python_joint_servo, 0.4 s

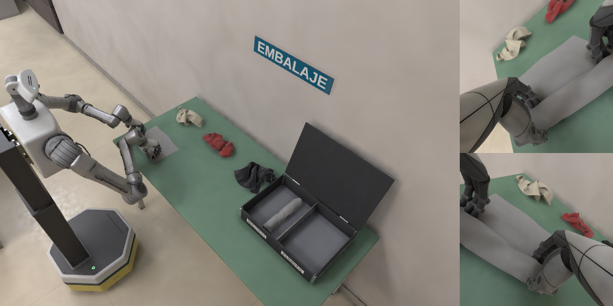R joints 26 29 -55 114 9 -91 70, 539 -106 31, -12 1 -99, 99 -9 -12, 31, tips 14 24 135, 25 71 136, 6 73 136, -11 63 131. L joints 38 34 -63 111 28 -85 70, 553 86 33, -25 2 -97, -96 9 25, 55, tips 13 -15 134, 25 -87 136, 7 -87 135, -12 -87 131. Torso joints 792. Base. Camera -89 -1423 1603, 47 47 -75, 73 -69 2
right.servo_j([0.449, 0.501, -0.961, 1.994, 0.155, -1.596, 1.226])
right.gripper.move(0.031)
right.move_thumb(0.014, 0.024, 0.135)
right.move_index(0.025, 0.071, 0.136)
right.move_middle(0.006, 0.073, 0.136)
right.move_ring(-0.011, 0.063, 0.131)
left.servo_j([0.672, 0.592, -1.106, 1.935, 0.483, -1.489, 1.217])
left.gripper.move(0.055)
left.move_thumb(0.013, -0.015, 0.134)
left.move_index(0.025, -0.087, 0.136)
left.move_middle(0.007, -0.087, 0.135)
left.move_ring(-0.012, -0.087, 0.131)
torso.move(0.792)
base.move(0.000, 0.000, 0.000)

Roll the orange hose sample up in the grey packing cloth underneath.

right.servo_j([0.508, 0.482, -0.890, 1.940, 0.374, -1.670, 1.173])
right.gripper.move(0.017)
right.move_thumb(0.017, 0.051, 0.128)
right.move_index(0.023, 0.055, 0.131)
right.move_middle(0.006, 0.064, 0.133)
right.move_ring(-0.011, 0.064, 0.131)
left.servo_j([0.616, 0.605, -1.142, 1.970, 0.283, -1.431, 1.264])
left.move_thumb(0.012, -0.015, 0.134)
left.move_index(0.025, -0.086, 0.136)
left.move_middle(0.007, -0.086, 0.135)
